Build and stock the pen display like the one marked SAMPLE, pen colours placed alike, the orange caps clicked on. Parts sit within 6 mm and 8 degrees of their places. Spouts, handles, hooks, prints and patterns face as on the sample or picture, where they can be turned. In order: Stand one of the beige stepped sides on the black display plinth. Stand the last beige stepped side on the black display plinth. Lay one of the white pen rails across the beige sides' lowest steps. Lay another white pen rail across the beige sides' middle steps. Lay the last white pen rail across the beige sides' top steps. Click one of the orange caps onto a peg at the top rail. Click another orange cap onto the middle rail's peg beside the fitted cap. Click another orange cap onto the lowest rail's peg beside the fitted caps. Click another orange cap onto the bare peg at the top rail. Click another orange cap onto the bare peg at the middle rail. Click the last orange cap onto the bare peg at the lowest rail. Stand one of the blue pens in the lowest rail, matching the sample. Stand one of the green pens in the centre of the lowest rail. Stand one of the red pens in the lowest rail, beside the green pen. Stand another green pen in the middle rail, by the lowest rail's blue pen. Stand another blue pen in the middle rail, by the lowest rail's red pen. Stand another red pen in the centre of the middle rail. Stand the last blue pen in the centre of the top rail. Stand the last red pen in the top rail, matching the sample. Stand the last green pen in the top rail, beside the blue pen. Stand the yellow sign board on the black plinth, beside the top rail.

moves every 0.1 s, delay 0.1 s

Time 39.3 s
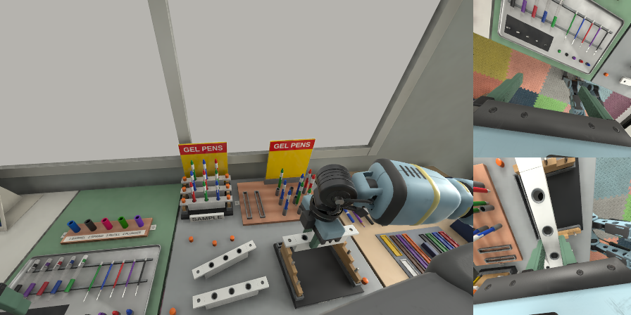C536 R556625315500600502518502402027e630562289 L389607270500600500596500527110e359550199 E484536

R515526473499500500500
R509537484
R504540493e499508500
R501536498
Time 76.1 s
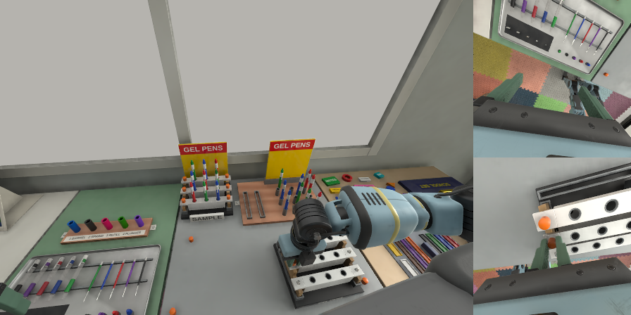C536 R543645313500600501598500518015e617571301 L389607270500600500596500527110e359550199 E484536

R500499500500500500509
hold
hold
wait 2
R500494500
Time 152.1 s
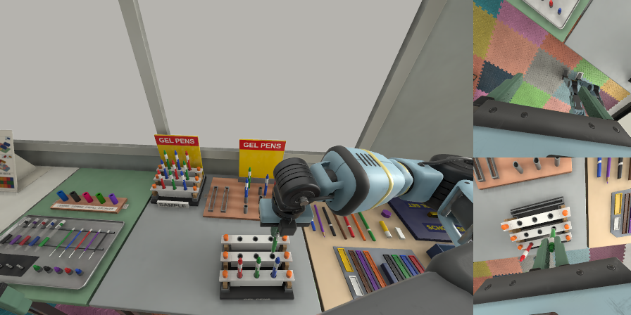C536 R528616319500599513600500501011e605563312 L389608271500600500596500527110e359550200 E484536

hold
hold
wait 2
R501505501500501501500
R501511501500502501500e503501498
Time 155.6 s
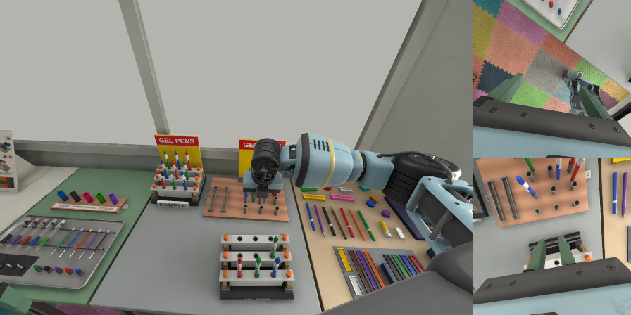C536 R519621356500598521600501496025e593565318 L389608271500600500596500527110e359550200 E484536

R487503549505501499500
R487503549504501499500
R488502544504501500500
R491501536
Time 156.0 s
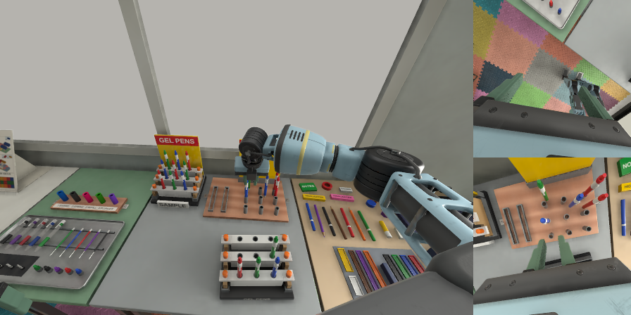C536 R513623379502596526600500494025e576565322 L389608271500600500596500527110e359550200 E484536

R494501524502501500500
R496501514
R498501506502500500500
hold
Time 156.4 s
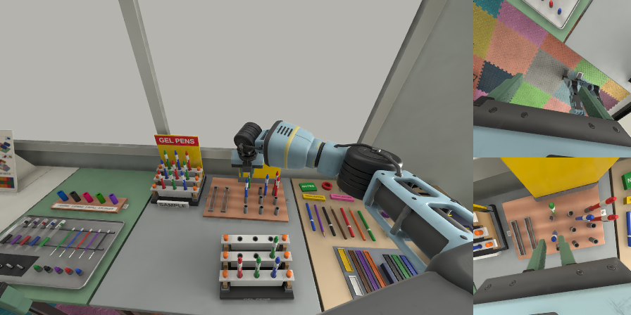C536 R511623387502596528600500493025e570565323 L389608271500600500596500527110e359550200 E484536

hold
hold
hold
R501508500500501500500
R502517500499502500500
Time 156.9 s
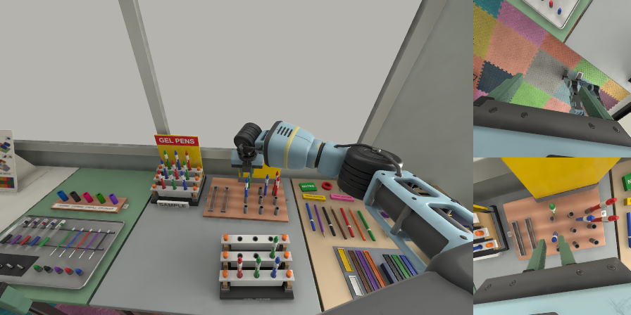C536 R511623387502596529600500493025e570565323 L389608271500600500596500527110e359550200 E484536

R502523499
R500524500
R500520500
R499513500
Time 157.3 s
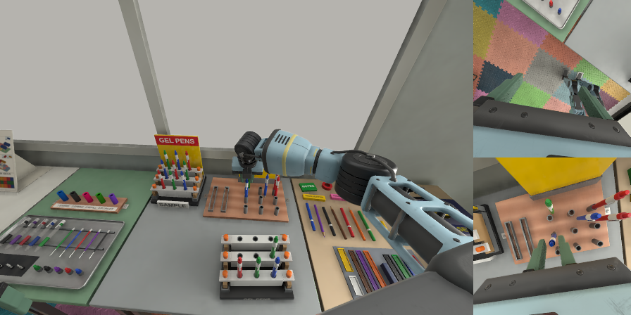C536 R512633386503596528600500491025e569570322 L389608271500600500596500527110e359550200 E484536

hold
R500502500
hold
R501500500500500500484
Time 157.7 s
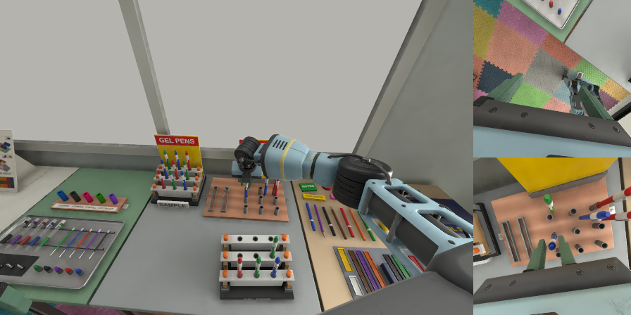C536 R511636387503596528600500491025e568570322 L389608271500600500596500527110e359550200 E484536

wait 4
R500500500500500500497
hold
hold
R500494500
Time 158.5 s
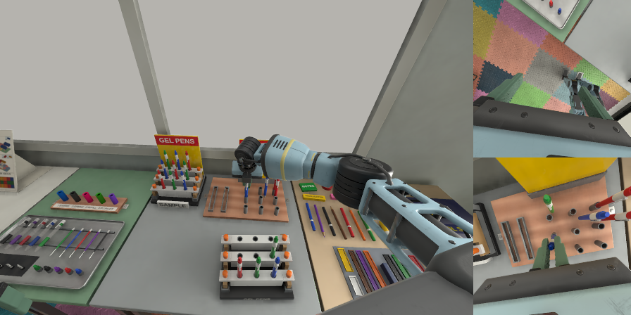C536 R512636387502596528600500491011e569570322 L389608271500600500596500527110e359550200 E484536

R500485500
R500473500
R499466498
R499465490
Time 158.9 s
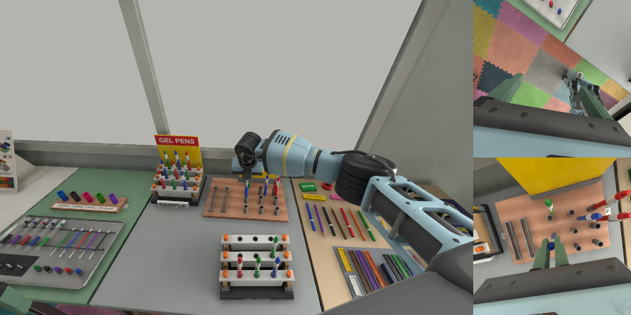C536 R512627386502596528600500491011e570565323 L389608271500600500596500527110e359550200 E484536

R498470480500499500500
R496478466
R495485456500499500500
R495491451499498500500
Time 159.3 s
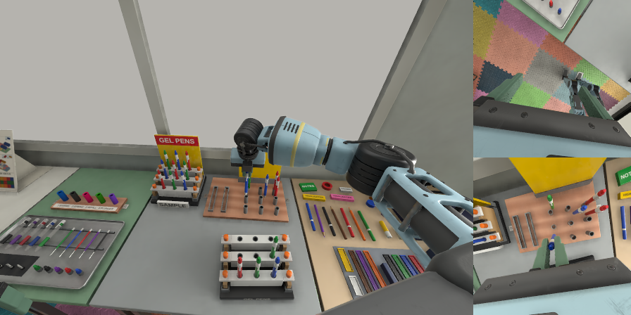C536 R510616378502596528600500492011e576562323 L389608271500600500596500527110e359550200 E484536

R494494450499498500500
R493496449499498500500
R494496449499498500500
R494496449499498500500
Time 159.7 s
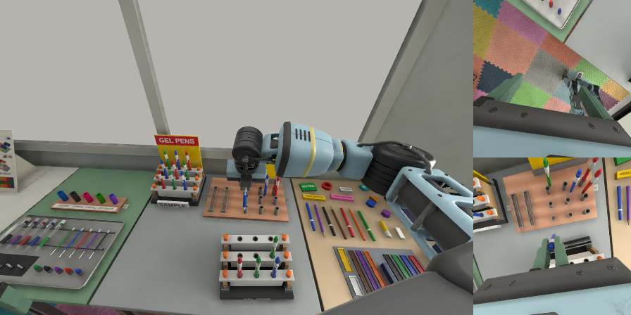C536 R507612353501596528600500496011e583561322 L389608271500600500596500527110e359550200 E484536

R494496449499498500500
R494497449e495498502
R494499451499498500500
R495506459
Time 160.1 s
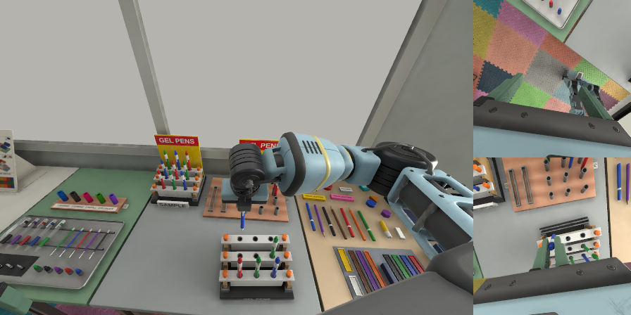C536 R505610330500596528600501498011e581561322 L389608271500600500596500527110e359550200 E484536

R495513469499499500500
R497514482
R499511493
R500506499
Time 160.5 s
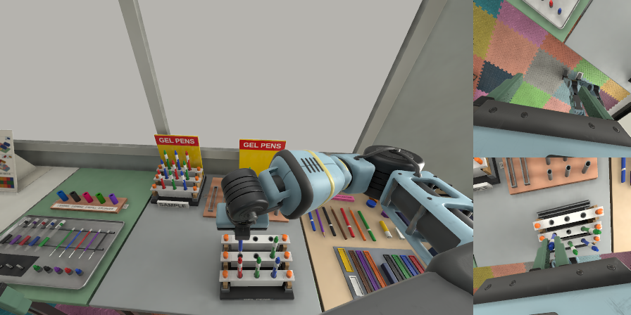C536 R504615319500596528600500500011e579564322 L389608270500600500596500527110e359550200 E484536

hold
hold
hold
R500500500500499500500
hold
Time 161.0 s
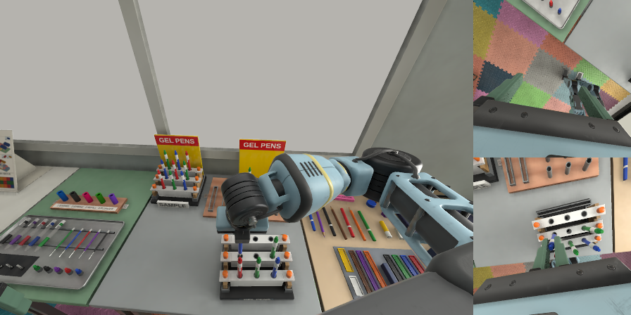C536 R504616319499596527600500500011e579565322 L389608270500600500596500527110e359550200 E484536

hold
R499506500
R499512500501500499500
R499515500
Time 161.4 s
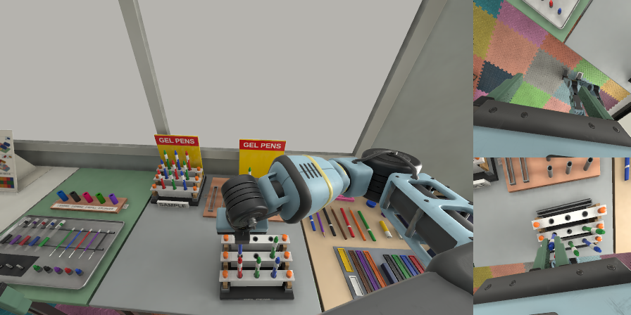C536 R503619319500596528600500501011e578566322 L389608270500600500596500527110e359550200 E484536

R499514500
R500515500
R501515500
R500512500
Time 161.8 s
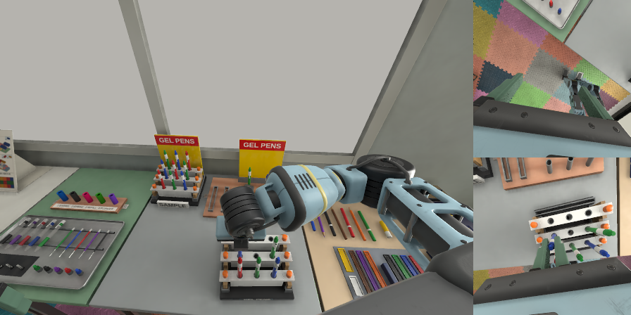C536 R503625319500596528600499501011e578570321 L389608270500600500596500527110e359550200 E484536

R500509500
R500505500
hold
hold
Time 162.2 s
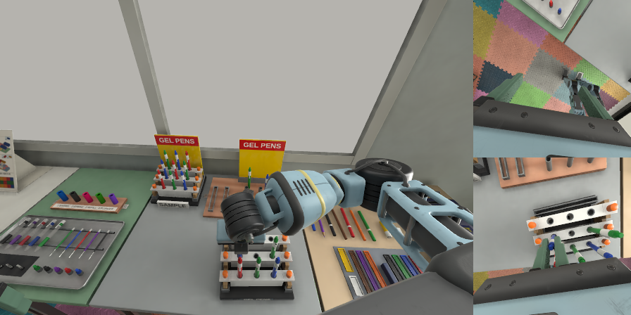C536 R503627319500596528600500501011e578571321 L389608271500600500596500527110e359550200 E484536

R500501500500500500511
hold
hold
hold
hold
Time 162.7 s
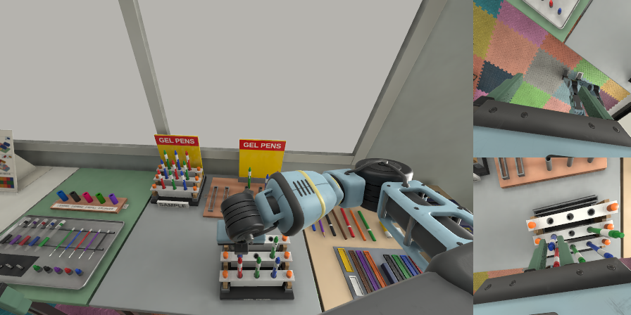C536 R503628319500596528600500501022e578571321 L389608270500600500596500527110e359550200 E484536

hold
hold
hold
hold
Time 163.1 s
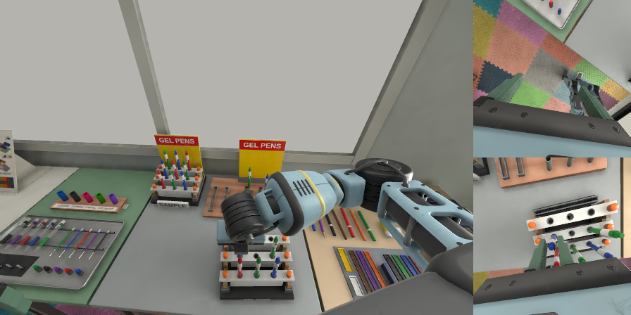C536 R503628319500596528600500501022e578571321 L389608270500600500596500527110e359550200 E484536

hold
hold
hold
hold
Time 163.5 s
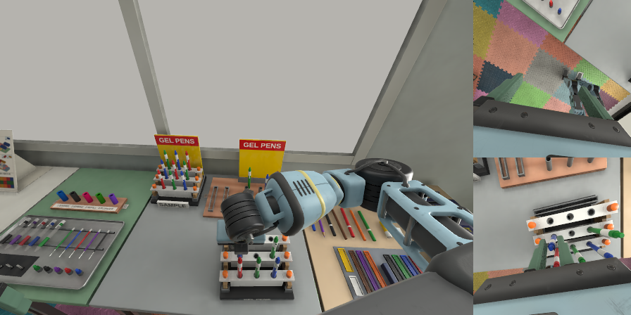C536 R503628319500596528600500501022e578571321 L389608270500600500596500527110e359550200 E484536

R500493500
R501485501500500500503
R503479506
R507477512500499500500
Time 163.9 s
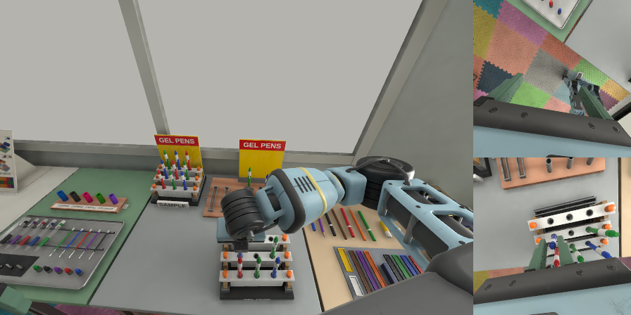C536 R503624319500596529600500501025e578569321 L389608270500600500596500527110e359550200 E484536

R514482525500497500500
R521491536500496500500
R525498542500496500500
R525503544500496500500
